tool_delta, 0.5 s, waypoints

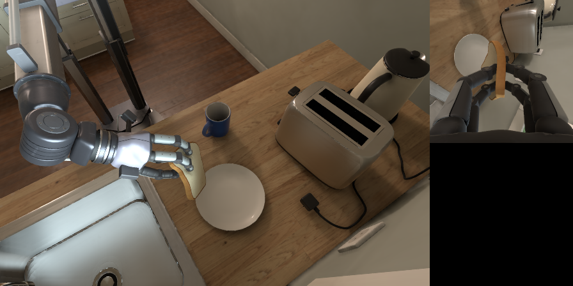R -72 479 234, 78 61 12, 60 -79 9, 5, tips 18 -10 146, 18 11 146, -18 9 146, -18 -11 146. Camera 711, -1 86 50, 100 1 0

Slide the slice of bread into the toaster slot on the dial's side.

R515566522475490556497t500501500i500499499m500498500r500502499
